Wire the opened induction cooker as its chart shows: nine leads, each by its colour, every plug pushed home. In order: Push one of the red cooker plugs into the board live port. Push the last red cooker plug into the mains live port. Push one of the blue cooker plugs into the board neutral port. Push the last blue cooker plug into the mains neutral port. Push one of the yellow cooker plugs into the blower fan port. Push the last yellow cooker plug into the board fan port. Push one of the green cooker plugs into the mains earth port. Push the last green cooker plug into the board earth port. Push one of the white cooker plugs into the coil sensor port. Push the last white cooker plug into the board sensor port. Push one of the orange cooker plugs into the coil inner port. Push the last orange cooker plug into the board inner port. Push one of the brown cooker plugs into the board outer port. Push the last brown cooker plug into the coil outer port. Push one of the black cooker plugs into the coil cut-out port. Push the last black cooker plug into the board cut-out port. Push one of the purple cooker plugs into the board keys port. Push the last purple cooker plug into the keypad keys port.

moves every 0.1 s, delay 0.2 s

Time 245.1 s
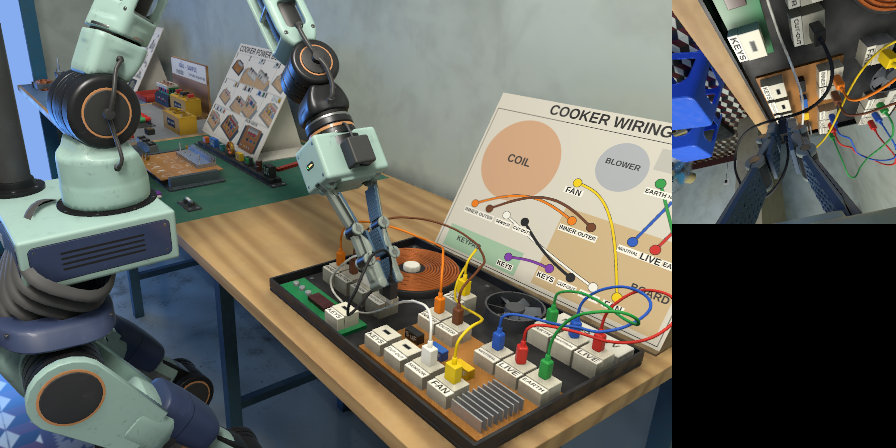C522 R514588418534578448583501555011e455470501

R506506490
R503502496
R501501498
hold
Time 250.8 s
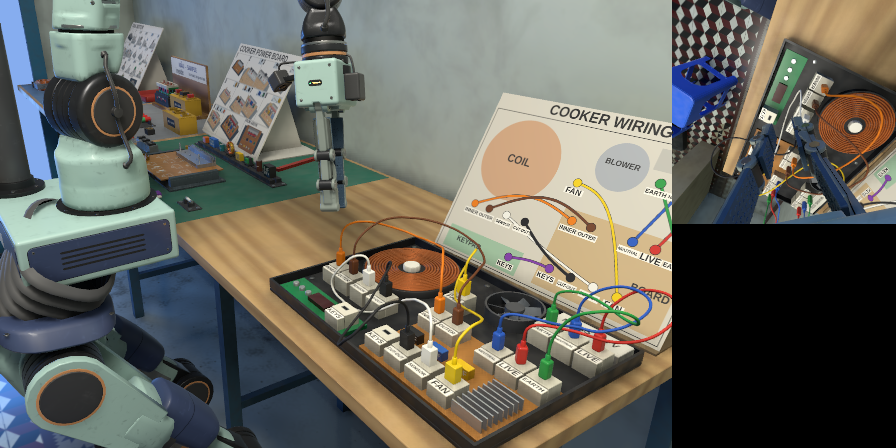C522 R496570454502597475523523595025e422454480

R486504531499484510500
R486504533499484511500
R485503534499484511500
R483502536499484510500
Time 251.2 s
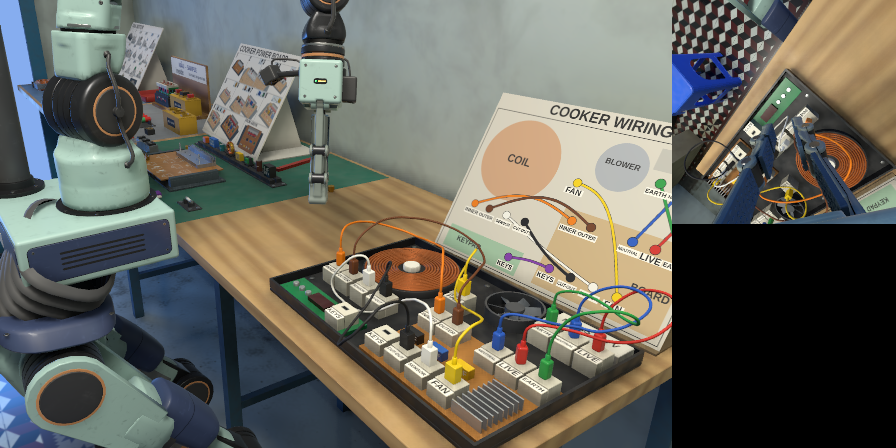C522 R491572467494596473495527596025e423454484

R482502538499484509500
R482502540499483509500
R482501542499483509500
R482500542499483509500e499504520
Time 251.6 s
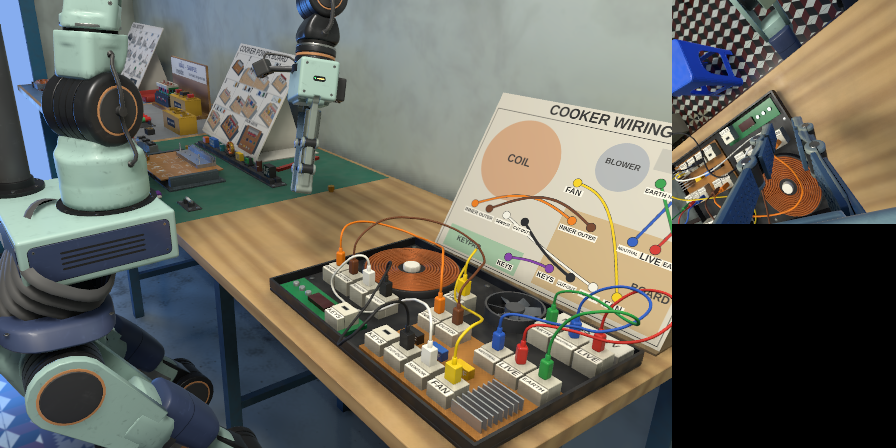C522 R483573483488594468468527591025e423455489

R481500543499483509500e498505522
R479500544499483509500
R478500544499483509500
R477501543498483509500
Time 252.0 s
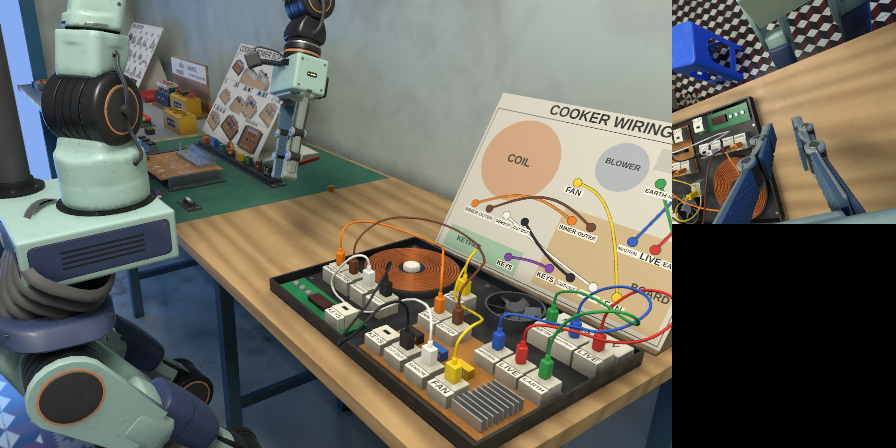C522 R475573502485591461442523578025e423457498

R476501542498483508500
R474501541497483507500
R473501538497483507500
R472503538496483507500
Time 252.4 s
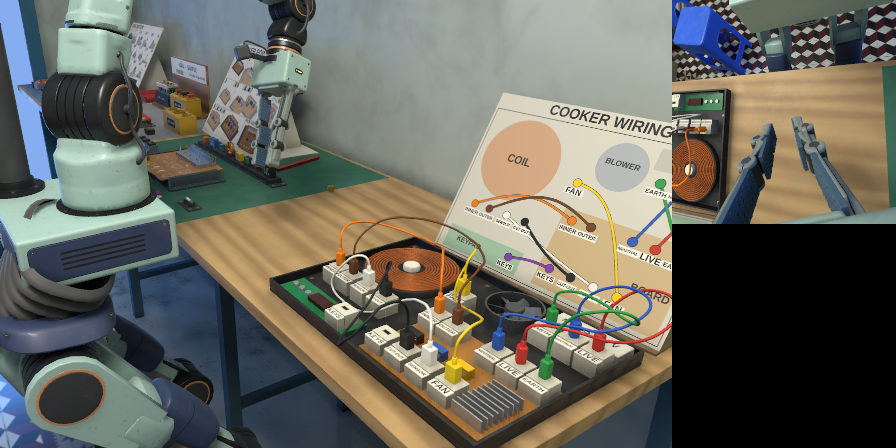C522 R465573520485587454421518559025e421460508

R470503537496483506500
R468503535496483506500
R467503534495483505500
R465505533495482505500e484515526
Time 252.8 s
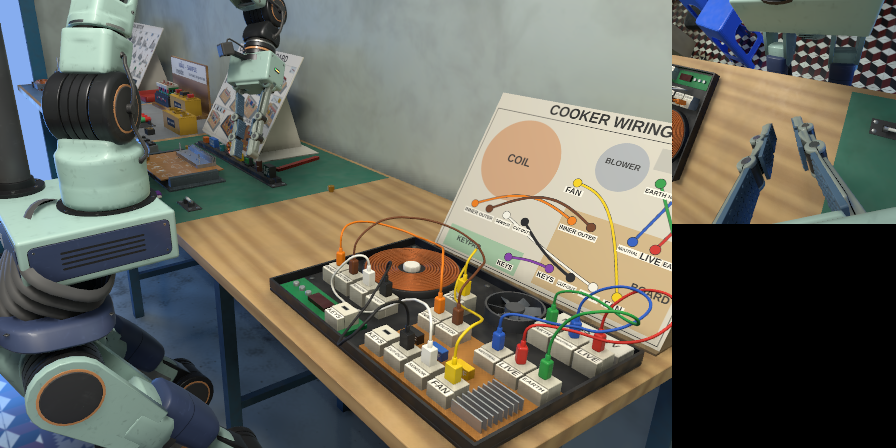C522 R452574536490583445407513535025e418464518

R463506532495482504500
R461506530495482503500
R460506529494482503500
R459507527494482503500
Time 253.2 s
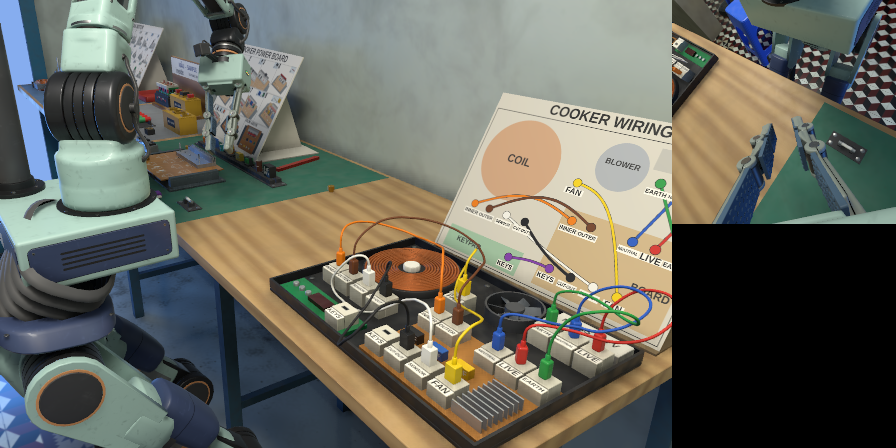C522 R436576551502577437401509508025e410471529

R458508526495483502500
R457509526495483501500
R457511526494482501500
R457514525494482501500
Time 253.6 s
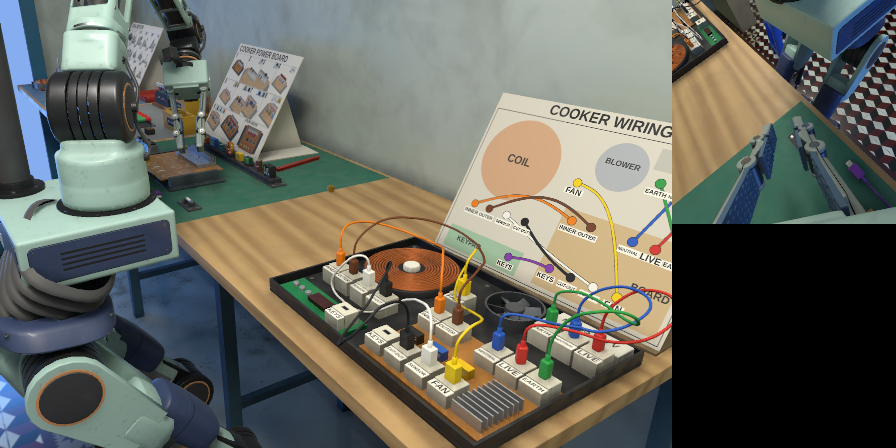C522 R418579562517572433402505480025e401480538

R460517523494483500500
R466520519495485500500
R475523514497488500500
R485521508498493500500e482521508
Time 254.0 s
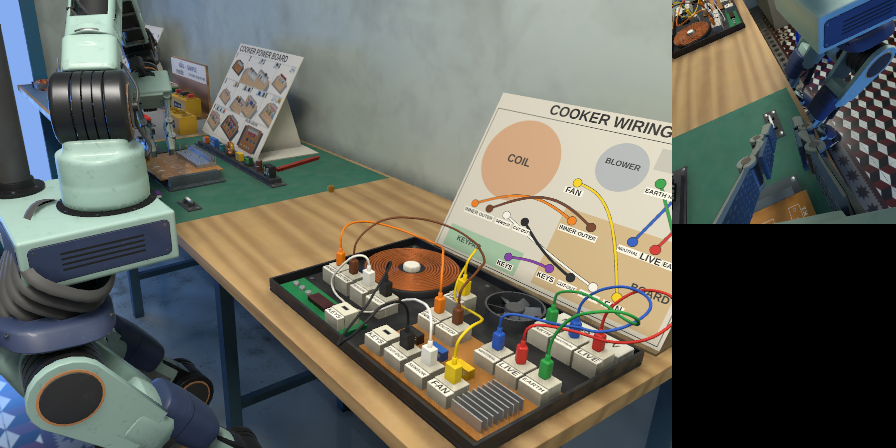C522 R400586573535565433411502455025e389494548

R494517503499497500500e489514505
R498512501e497506502
hold
R500501500501500500500
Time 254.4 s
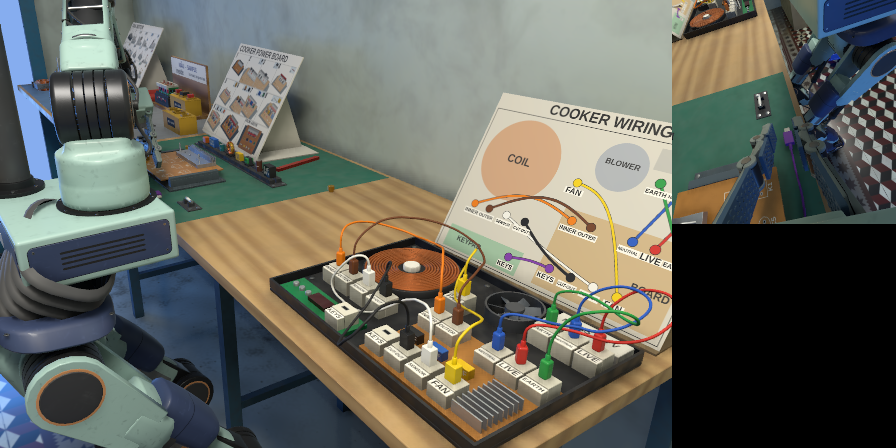C522 R394594576541563434415500447025e384502551

hold
hold
R502506498500500500497
R504512495500500500497
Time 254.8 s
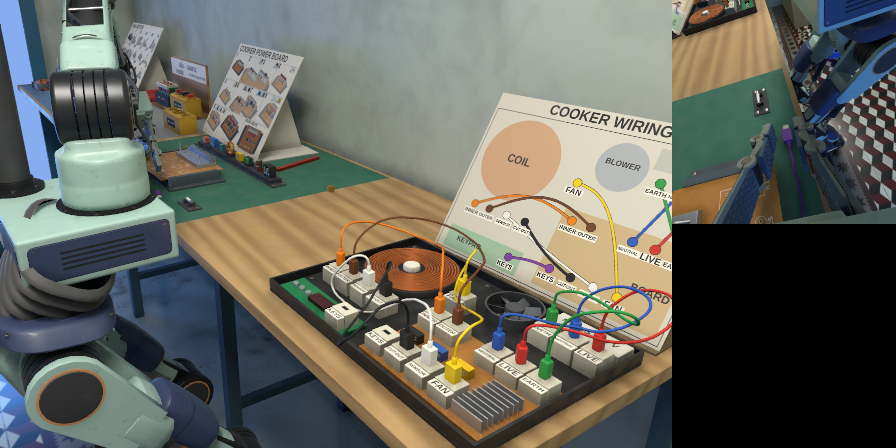C522 R394595576541564435415501447025e384501550

R504517494500500500497
R503519494
R502518496
R501516498
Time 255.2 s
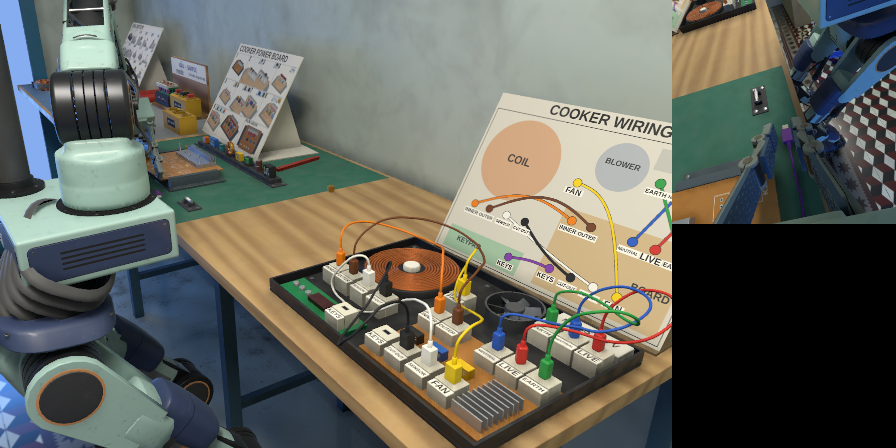C522 R395600574542564435415501447022e384503551

R501511499501501501500
R500507500
R500503500500500500500
hold
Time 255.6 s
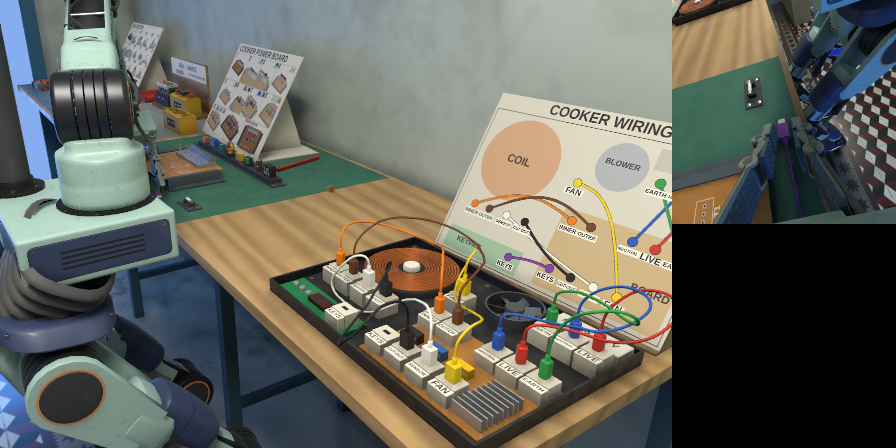C522 R396606573541564435415500447022e384505553

hold
hold
R500500500500500500478
hold
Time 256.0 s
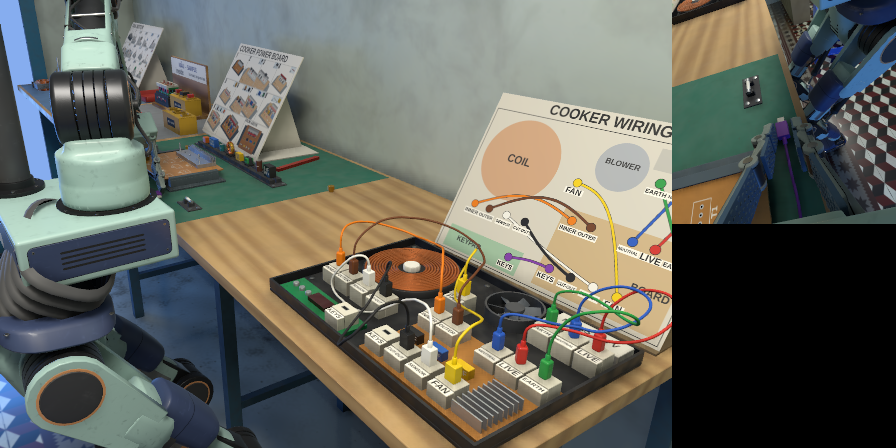C522 R396607573541564435415500447022e384506553

hold
hold
hold
hold
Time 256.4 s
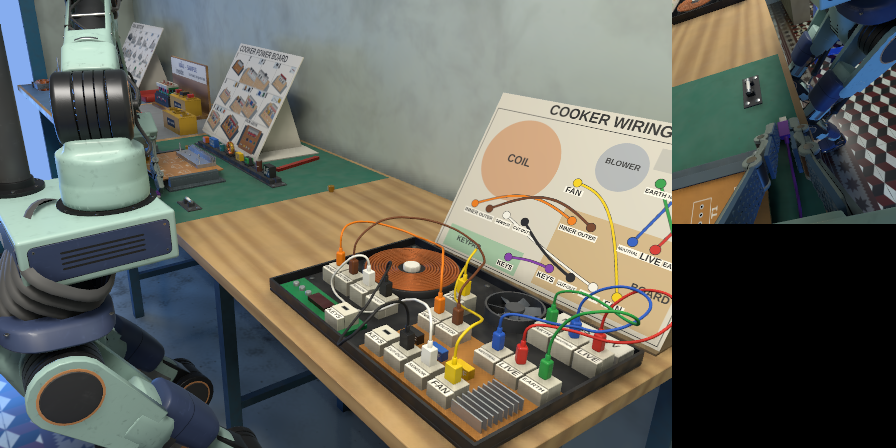C522 R396607573541564435415500447015e384506553

Re504500501
Re512500503
Re518500505
R501500500e520501505
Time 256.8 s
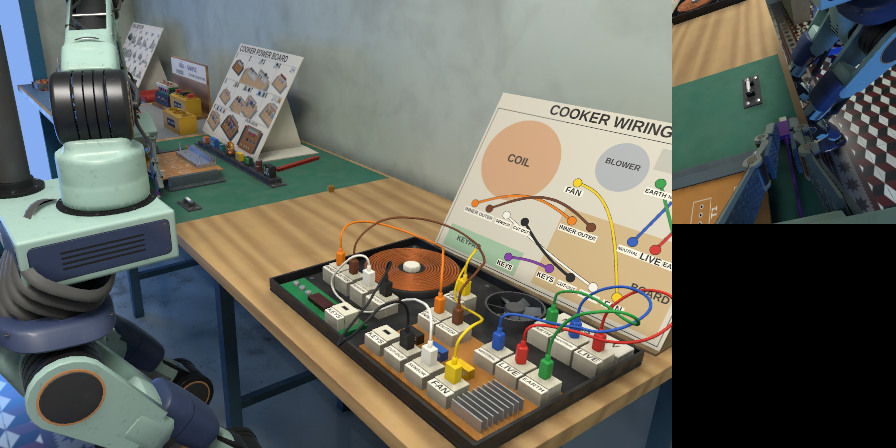C522 R396607573541564435415501447015e386506553

Re519502505
R501493499500500501500
R502483498501500502500
R503472497502498503500
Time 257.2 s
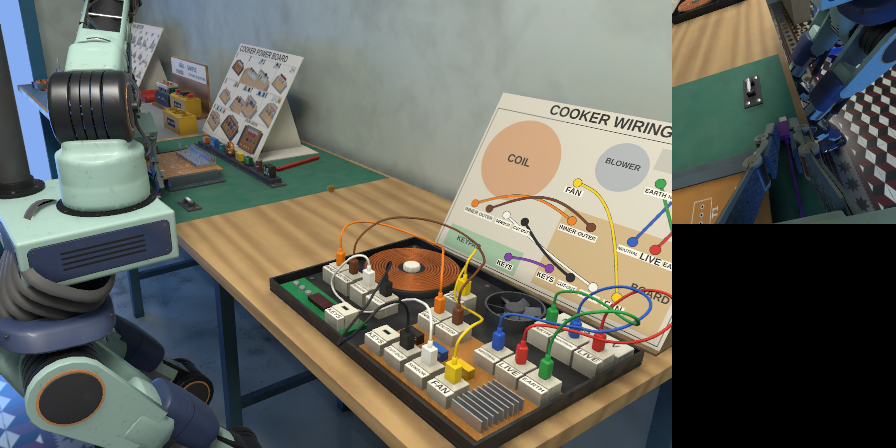C522 R396606573541564435415500447015e393505555

R505463495502497504500
R506456492502497506500
R507451490503496507500
R507448489503496508500
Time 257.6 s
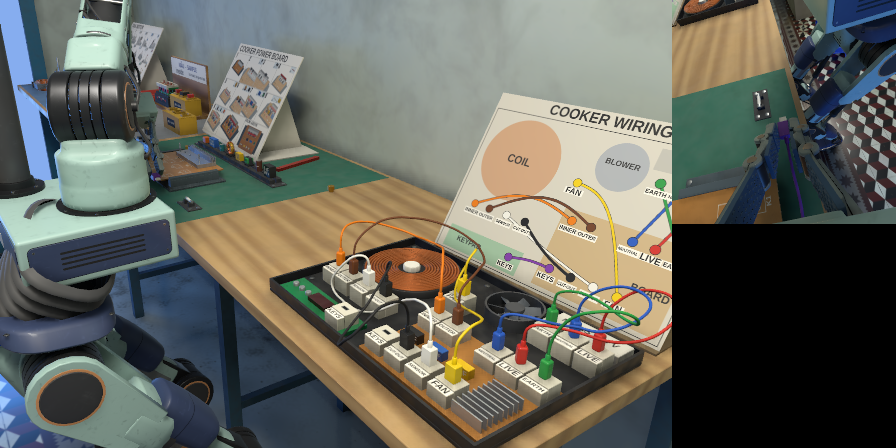C522 R398591571539569439418497444015e397491547

R507447489503496508500
R507447488502496508500
R506448488502495509500
R506448488502495509500
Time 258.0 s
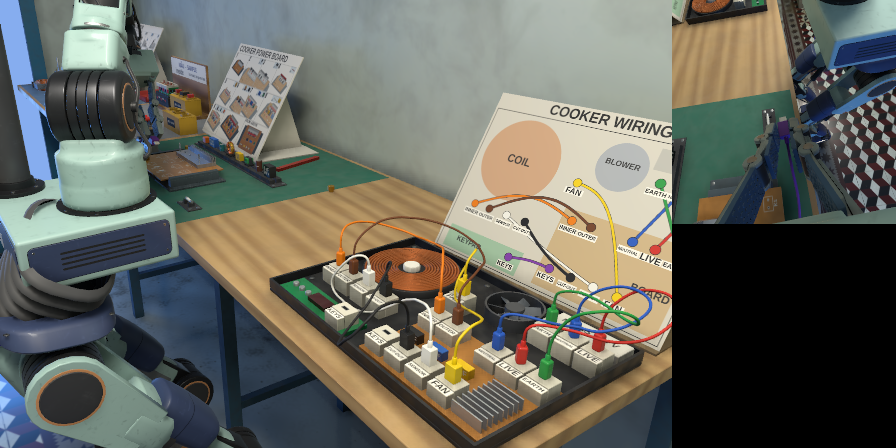C522 R401568566534577446422490438015e404473531

R507448488502496509500
R509449488502497509500
R511449487502497509500
R515450486503498509500
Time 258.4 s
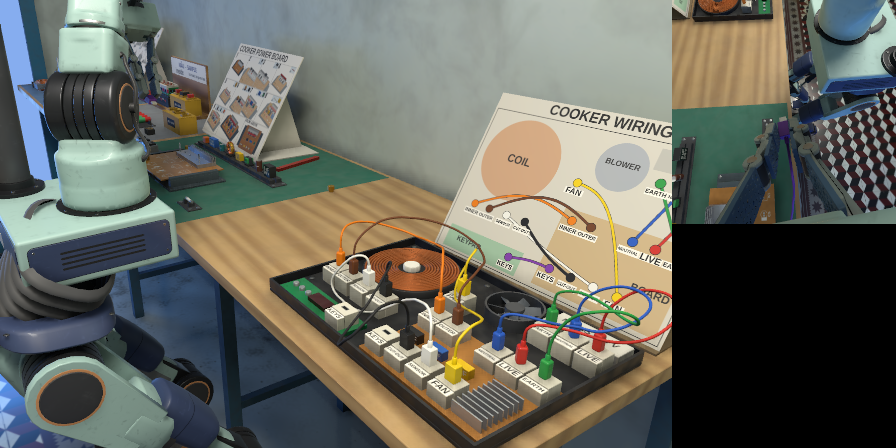C522 R404545561525584451429482432015e409462513

R519452486503499509500
R525456487503502509500
R532461488504504508500
R540470488505507507500
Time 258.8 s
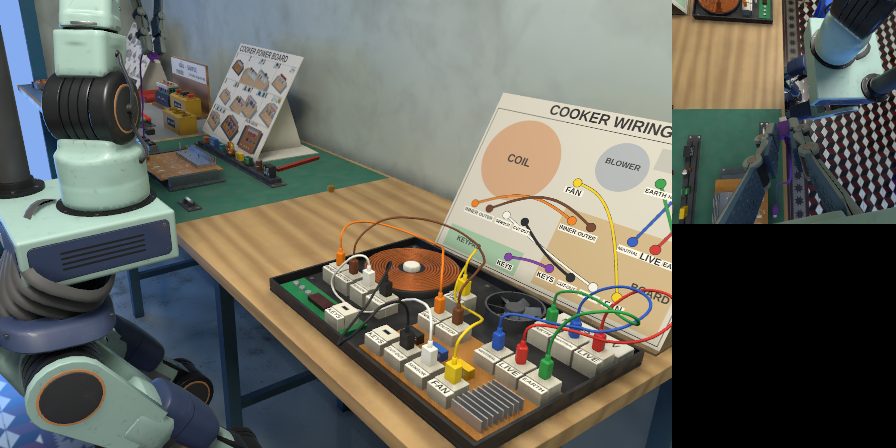C522 R413524555513589456432476430015e411456498

R546480489506510505500
R551493492506512503500
R552503494506512501500
R552511495506513499500
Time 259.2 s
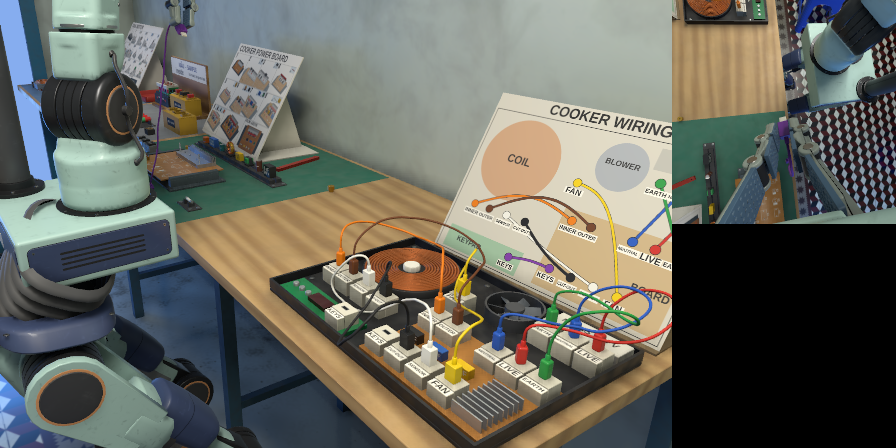C522 R432515551499593464425476438015e414454490

R551516496506514497500
R550521494505515496500
R548523491504516497500
R545524484504517497500
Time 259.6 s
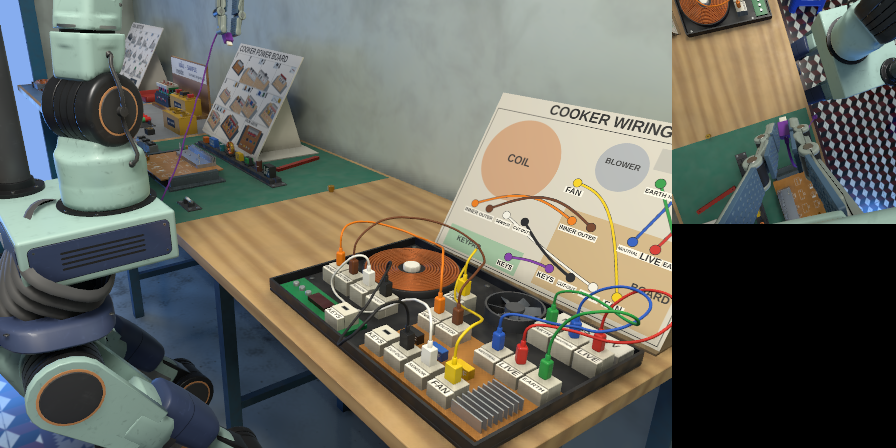C522 R454522548494596472413481454015e417454489

R541525477503518497500
R535525469502518498500
R529524463500518499500
R522523457499518500500
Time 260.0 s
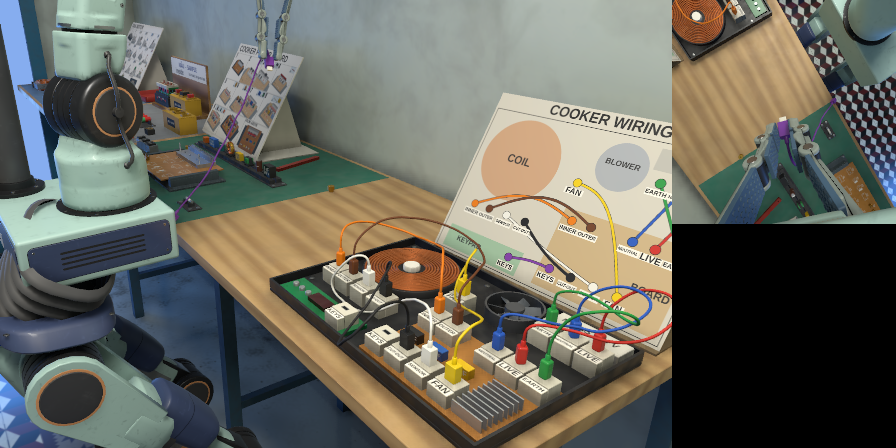C522 R472532539490597479404485477015e421455488

R515522454499517501500
R508520451498516502500
R503518450498515503500
R499517449498514503500
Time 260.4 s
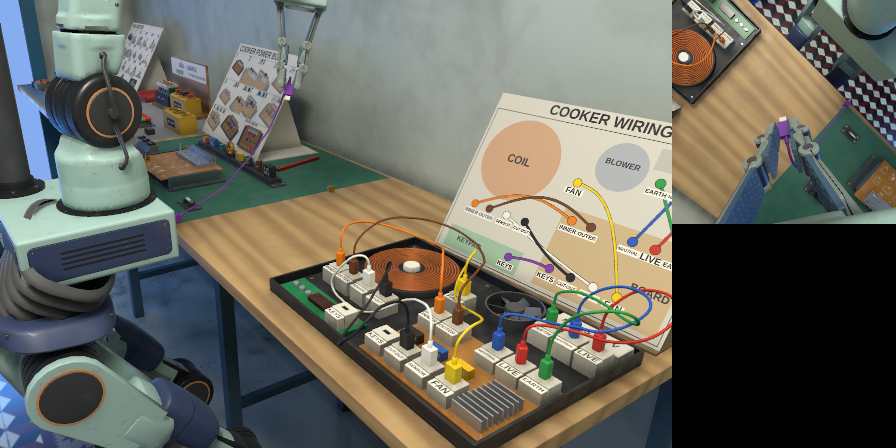C522 R479542519483597481402483503015e421454484

R496516449498513504500
R494514449498512504500
R494514448499512504500
R495514448500512503500
